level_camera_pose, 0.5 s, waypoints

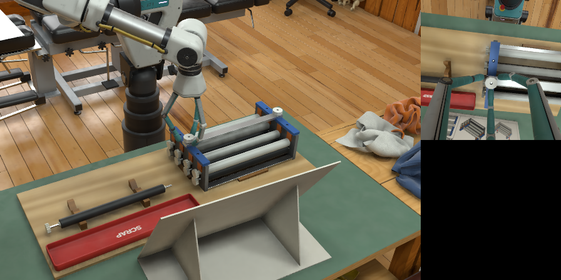R -26 832 1177, 0 100 0, 99 0 13, 38, tips 0 -25 199, 21 13 200, -22 13 200. Base. Camera 958, 2 58 81, 100 -4 0
R493708544500600500599500513038t500500500i500500500m500500500 B500500500

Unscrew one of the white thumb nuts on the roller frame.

R494708544500600500599500516029t500504500i495496499m505497499 B500501500
